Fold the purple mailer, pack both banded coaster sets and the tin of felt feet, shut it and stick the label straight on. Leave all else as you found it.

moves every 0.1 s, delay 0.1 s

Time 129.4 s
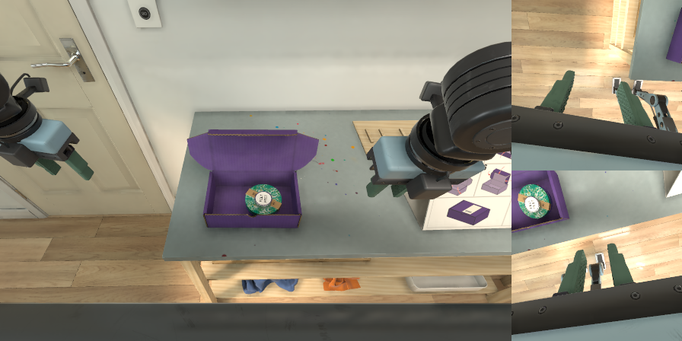C550 R551583307500597526600500500030e626544278 L412592325500599514599502483059e363551258 E500550

hold
hold
R500500500
hold
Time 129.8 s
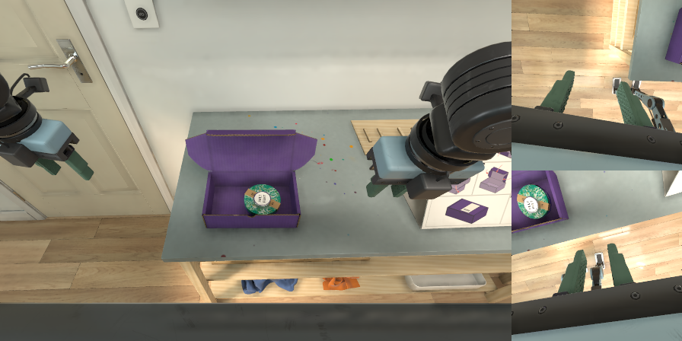C550 R551583307500597526600500500030e625544278 L412592325500599514599502483059e362551259 E500550

hold
hold
hold
R500504500e499508502 L500504500e500506501
R500513500499500500500e498525507 L500514500498500500500e501520504
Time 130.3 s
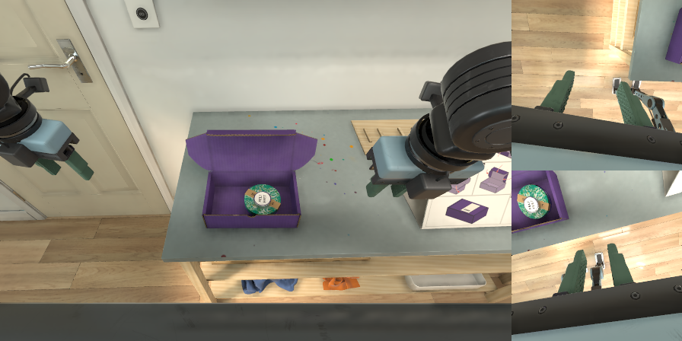C550 R551583308500597526600500500030e625544277 L412592325500599514599502483059e362551259 E500550

R500522500498500500500e497541512 L500524499e500534507
R500526501e496547514 L500527500499500500500e499540506
R500525501e496545512 L500525500e499539504
R500520500e496538510 L500519500e500533504
